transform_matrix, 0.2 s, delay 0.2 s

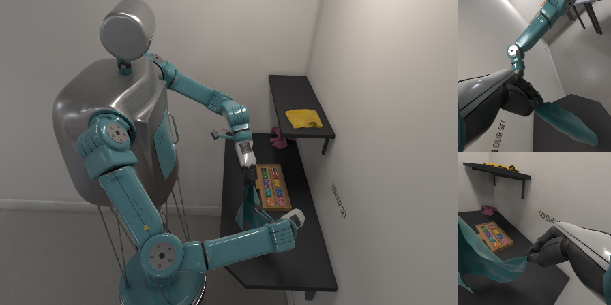R 524 -209 228, -18 50 -85, 87 48 10, 0, tips 14 43 124, 22 48 125, 4 47 125. L 408 -108 306, 12 -16 -98, -29 94 -19, 0, tips 15 -47 121, 22 -52 125, 6 -53 124. Base. Camera 345 -793 961, 0 79 -61, 100 2 3
right matrix: -0.458 0.871 -0.179 0.524 0.719 0.481 0.502 -0.209 0.523 0.102 -0.846 0.228; gripper: 0.000; thumb: 0.014 0.043 0.124; index: 0.022 0.048 0.125; middle: 0.004 0.047 0.125
left matrix: -0.950 -0.288 0.122 0.408 -0.305 0.939 -0.158 -0.108 -0.069 -0.187 -0.980 0.306; gripper: 0.000; thumb: 0.015 -0.047 0.121; index: 0.022 -0.052 0.125; middle: 0.006 -0.053 0.124
base: 0.000 0.000 0.000

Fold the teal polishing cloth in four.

right matrix: -0.574 0.808 -0.134 0.521 0.746 0.584 0.320 -0.231 0.337 0.084 -0.938 0.242; thumb: 0.021 0.082 0.100; index: 0.017 0.021 0.109; middle: 0.005 0.033 0.116
left matrix: -0.995 -0.070 0.064 0.385 -0.077 0.991 -0.109 -0.131 -0.056 -0.114 -0.992 0.292; thumb: 0.020 -0.076 0.103; index: 0.019 -0.028 0.111; middle: 0.005 -0.040 0.117
